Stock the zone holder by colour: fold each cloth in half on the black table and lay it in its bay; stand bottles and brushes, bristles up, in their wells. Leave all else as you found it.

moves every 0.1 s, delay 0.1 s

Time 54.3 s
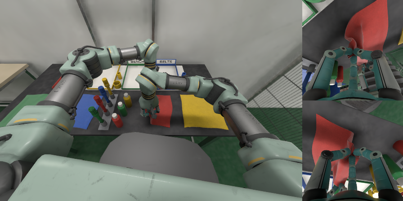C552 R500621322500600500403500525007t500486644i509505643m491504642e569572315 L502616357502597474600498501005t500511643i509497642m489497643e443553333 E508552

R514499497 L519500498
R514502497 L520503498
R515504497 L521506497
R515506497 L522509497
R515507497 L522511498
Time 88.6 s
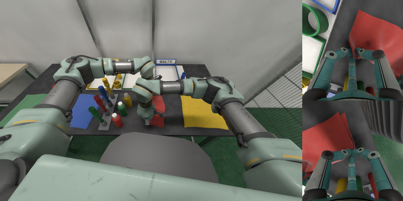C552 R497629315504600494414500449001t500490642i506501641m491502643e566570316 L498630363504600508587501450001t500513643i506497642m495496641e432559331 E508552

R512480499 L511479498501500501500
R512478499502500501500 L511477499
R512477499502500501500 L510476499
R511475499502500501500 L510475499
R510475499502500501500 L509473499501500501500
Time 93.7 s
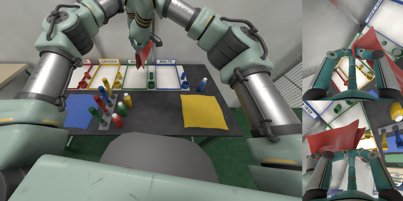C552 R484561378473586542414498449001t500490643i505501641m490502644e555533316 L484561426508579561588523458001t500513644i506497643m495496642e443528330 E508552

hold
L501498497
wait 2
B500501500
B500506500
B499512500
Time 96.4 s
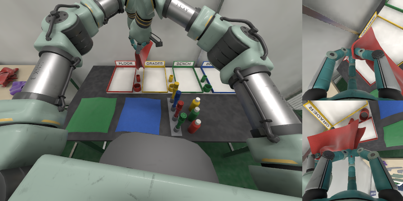C552 R484561378473587542414498449000t500490643i505501641m490502644e553533316 L484561426508579561588523458001t500513644i506497643m495496642e440528330 E508552

B497554500
B497550500
B497545500
B498539500
B498533500
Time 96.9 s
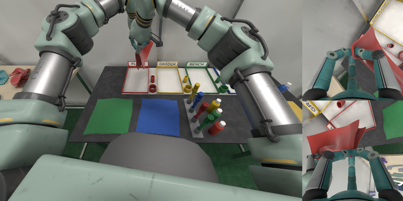C552 R484561378473587542414498449000t500490643i505501641m490502644e555533316 L484561426509579561588523458001t500513644i506497643m495496642e442528330 E508552

B498527500
B499521500
B500514500
B500507500
hold
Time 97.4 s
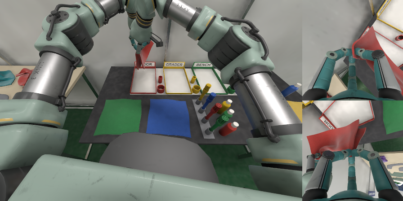C552 R485561378473587542414498449000t500490643i505501641m490502644e557533316 L484561426509579561588523458001t500513644i506497643m495496642e444528330 E508552

hold
hold
hold
hold
hold
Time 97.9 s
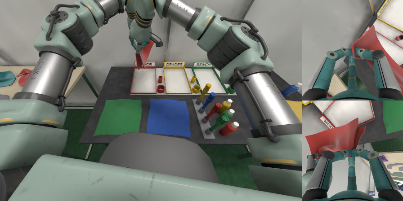C552 R484561378473586542414498449000t500490643i505501641m490502644e555533316 L484561426508579561588523458001t500513644i506497643m495496642e443528330 E508552

hold
hold
hold
hold
hold
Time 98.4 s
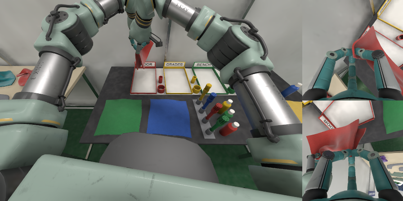C552 R484561378473586542414498449000t500490643i505501641m490502644e555533316 L484561426508579561588523458001t500513644i506497643m495496642e443528330 E508552

hold
hold
hold
hold
hold
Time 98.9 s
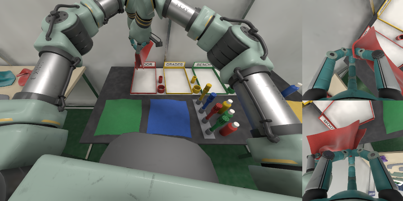C552 R484561378473586542414498449000t500490643i505501641m490502644e556533316 L484561426508579561588523458001t500513644i506497643m495496642e443528330 E508552

hold
hold
hold
hold
hold
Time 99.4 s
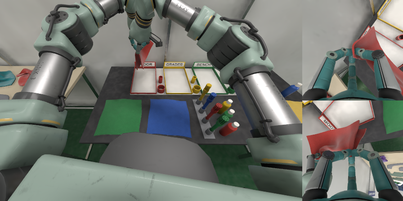C552 R484561378473586542414498449001t500490643i505501641m490502644e556533316 L484561426508579561588523458001t500513644i506497643m495496642e443528330 E508552

hold
hold
hold
hold
R507507499 L507507499501500500500
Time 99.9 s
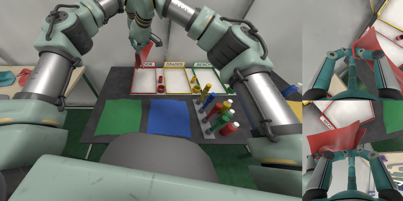C552 R484561378473586542414498449001t500490643i505501641m490502644e556533316 L484561426508579561588523458001t500513644i506497643m495496642e443528330 E508552

R514516501501500501500 L513516500501500499500
R521525503 L520526502502500499500
R525530504 L524530503502501499500
R526533504501500501500 L525533503502501499500
R526536504 L525535503502501498500
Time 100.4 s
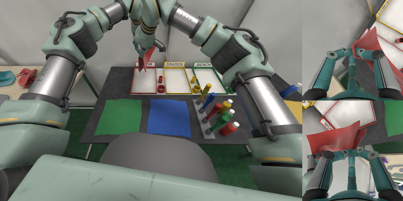C552 R490569379472586543414498449000t500490643i505501641m490502644e564540317 L490569427509578562588523458001t500513644i506497643m495496642e447534331 E508552

R526537504501500501500 L525536503503500498500
R525538504501500501500 L524537503503500498500
R523538503501500502500 L524538503
R522538503 L521538503502500499500
R520536502 L519537502502501499500
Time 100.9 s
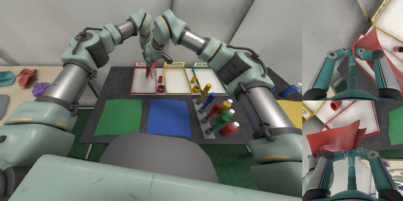C552 R498583381471585544414497449000t500490643i505501641m490502644e572550317 L498583429511576564588522458001t500513644i506497643m495496642e452542332 E508552

R517535502501500501500 L515534501503500498500
R512532501 L511532500503501498500
R508529500501500501500 L508529498
R504525500 L504525498
R500523499 L500523497501500499500
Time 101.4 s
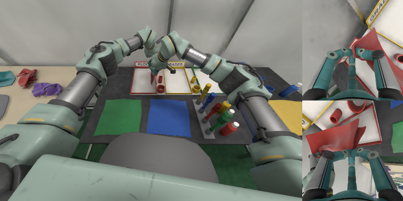C552 R505598383470584545414496449000t500490643i505501641m490502644e578562314 L505599431514574566588521458001t500513644i506497643m495496642e458553332 E508552

R497521499 L497520497
R495520498 L494519497
R494517498 L493517497
R493515498 L492515497
R492512499 L492513497
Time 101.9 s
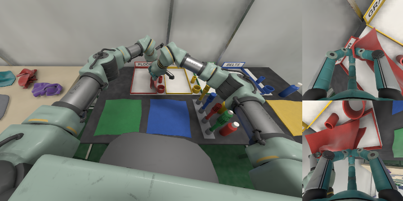C552 R504607383470584545414496449000t500490643i505501641m490502644e577568314 L504607431514573567588521458001t500513644i506497643m495496642e456558332 E508552

R491510499 L490510497
R489509499 L489508497
R488508498 L486507497
R485506498 L485506497
R485506498 L484506497
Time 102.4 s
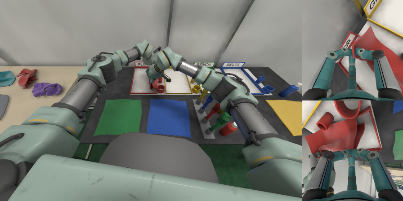C552 R499612383469584545414496449000t500490643i505501641m490502644e573570314 L499612431514573567588521458001t500513644i506497643m495496642e452560332 E508552

R484506499 L484506497
R484507499 L484506497
R484508499 L483507497
R483509498 L483508497
R482509498 L482510498
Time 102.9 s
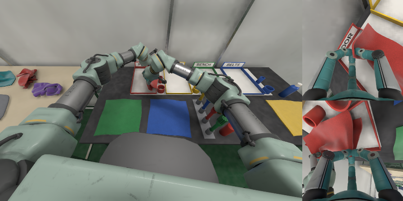C552 R493615383470584545414496449000t500490643i505501641m490502644e567572315 L493615431514573567588521458001t500513644i506497643m495496642e446562332 E508552

R482510498 L481510498
R482510499 L481510498
R482511499 L481510497
R482511498 L483511497
R484512498e483501500 L484512497
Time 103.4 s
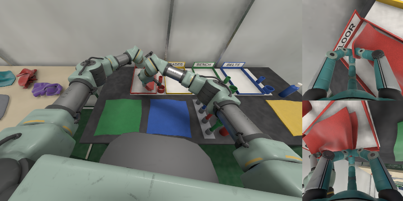C552 R486620383470584545414496449000t500490643i505501641m491502644e560575315 L485620431514573567588521458001t500513644i506497643m495496642e440565331 E508552

R485512498 L485511498
R486512499 L486511497
R486512498 L486512497
R487513498 L485513497
R487512498 L486513497
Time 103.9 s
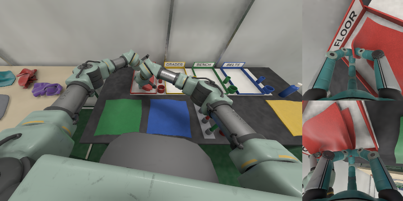C552 R479626383470584545414496449000t500490643i505501641m491502644e554576314 L479626431514573567589521458001t500513644i506497643m495496642e437568330 E508552

R487512499 L487512498
R488512499 L489511498
R490511498e485503498 L489511497
R493509498e488500499 L491509497
R494506498e491498499 L493506497
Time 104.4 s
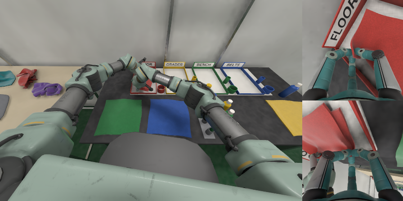C552 R474631383470584545414496449000t500490643i505501641m491502644e548578313 L474631431514573567589521458001t500513644i506497643m495496642e435571329 E508552

R497503499e493499499 L497503497
Re495500499
Lt500483490i480511484m518512486
Lt500482490i479512483m519513485
Lt500481489i478513482m520513484
hold
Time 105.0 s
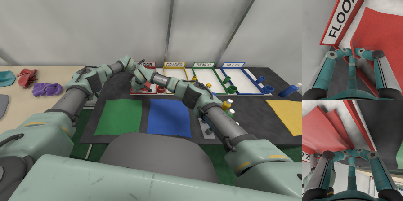C552 R473633383470584545414496449000t500490643i505501641m491502644e547578314 L473633431514573567589521458001t500513644i506497643m496496642e435572329 E508552

Lt500480488m520513483
L500499498
Rt500514492i480491486m525489483 Lt500482489i479512483m519512485
R501498498t500512493i483492488m523490485 L500499499t500483491i480511485m517512487
R500497498i484493489m521491486 L500498499t500484491i481511486m516511487
Rt500507497i491497495m514495492 Lt500489495i489506492m509507493
R501496498t500496501i504505502m500503499 L500497499t500501500i503498500m495499501
R501496497t500491503i511509504m493507502 L500496499t500506502i511493503m488495504
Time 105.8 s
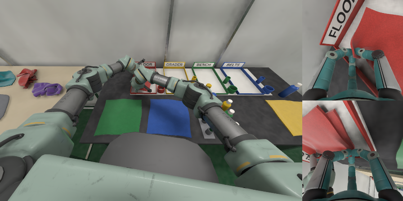C552 R473632383470584545414496449002t500490644i505501642m490503644e547577314 L473632431514573567588521458002t500514644i506497643m495496642e435572329 E508552

R501495497t500489503i514510504m492508502 Lt500509503i514492504m484493505
R500495497t500489502i513508503m490508502 L499496498t500510502i512493503m482492505
R500495497m493505501 L498497497m481491505
R500494497t500495500i505503500m495503500 L497497497t500504500i504497501m480489504
R500494497t500496500i504502500m496502500 L496497497t500503500i504498500m479488503
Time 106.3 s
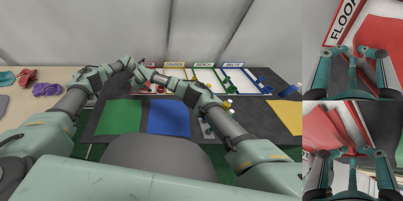C552 R472631382469584545414496449032t500476646i521512646m479512646e547577314 L473631432514573567588521458027t500525647i520488646m485492645e435571330 E508552

R500492496499500499500 L495495496498500501500m479488503
R500490495498500498500t500497500i503502500m497501500 L494492495497499502500t500503500i503498500m478487503
R499486494497500497500 L494489494496499502500m479488502
R498483493496500497500t500497500i502502500m497501500 L497486493495500501500t500503500i503498500m482491501
R498480491496500497500t500498500m498501500 L497482492495500501500i502499500
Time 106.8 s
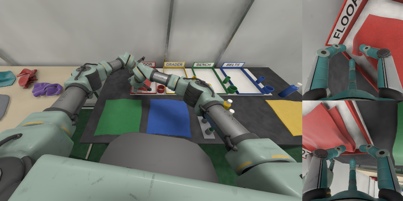C552 R472628381471585543414497449041t500471646i525514646m475514646e547573315 L473628431513575565588521458045t500529647i524486647m471483646e435568330 E508552

R499476490496500497500t500497500i502501500m497502500 L497477491495500502500t500503500i503499500m487494501
R498474489496500497500i502501500m498501500 L499473490495500502500i502499500m497499501
R499473489496500497500t500497500i503501500m498502500 L500471489495500502500t500503500i503498500m508505500
R499474489496500497500i502501500 L500471489495500501500i502499500m512506499
R499474489496500497500t500498500i503502500m498502500 L499472489495500501500t500503500i503498500m509504499
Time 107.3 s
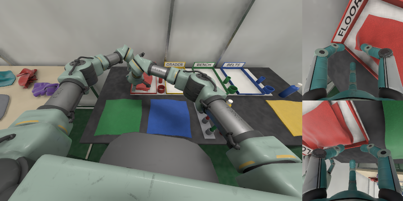C552 R472619378475589538414498450049t500467646i528516646m472516646e546565316 L472620428511580559588520457055t500533647i528484647m463480648e432561331 E508552

R499475489496500497500m498501500 L499474490496500501500i502499500
R499477490496500497500t500497500i503502500m497501500 L499475491496500502500t500502500i502499500m500500499
R499480491496500497500i502501500 L500479491495500502500m499500500
R499484493496500497500 L500483493i501499500
R500489495 L501489495497499501500
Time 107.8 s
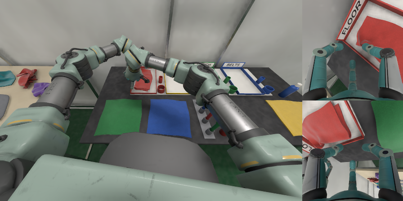C552 R471610374479592533414499450056t500464646i531518646m469518647e543558317 L471611425510584554587519455055t500535647i531482647m469482646e431554331 E508552

hold
hold
hold
R503502501501500502500t500501500i499499500m501499500 L502500497501500500500t500497500i498501500m502501500
R505505503502500503500t500503499i496498499m504498499 L503503497502500499500t500496499i495503499m505502499
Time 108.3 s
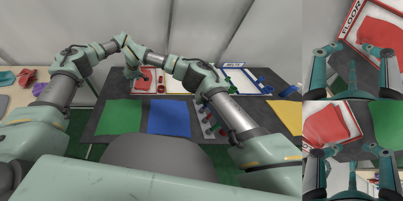C552 R471609373480593532414499450056t500464646i531518647m469518647e543556317 L471609425509585552588518456056t500535647i531482647m468482647e432553331 E508552

R507508505502500503500t500511497i486492495m514492495 L504506497503501499500t500487496i485509495m515508495e500513500
R507510506502500503500t500504500i496498500m504498500 L504508498504501499500t500495500i496503500m504502500
R507511507502499504500t500502501i498499501m502499501 L504510498504500499500t500497501i498502501m502501501
R508512508502499504500t500501502i500500503m500500503 L504510498504500499500t500501501i500500501m500500501
R508512509502499504500t500503501m502499501 L505510498504500499500t500490496i487507495m513508495
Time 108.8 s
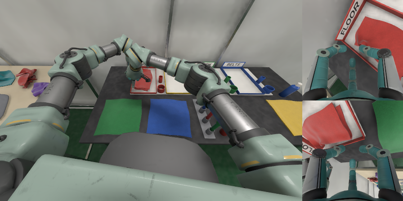C552 R473612376476591534414496449042t500470646i525514646m475514646e546561317 L472611425510582556588519456039t500527646i524487646m476486646e430556330 E508552

R508513509502500504500t500507500i497498500m504498500 L506511497504500499500t500496500i496502500m503502500
R508513509503500504500t500505500i495497500m505498500 L505512497504500499500m501501502
R508514508503500503500t500505500i495497500m504498500 L505512497504500499500t500500502i501499503m499499503
R508514508503500503500t500505500m504498500 L505513497504500499500t500497501i498501501m502501501
R508514507502500504500t500505500i495497500m504497500 L505513498504500499500t500496500m504502500
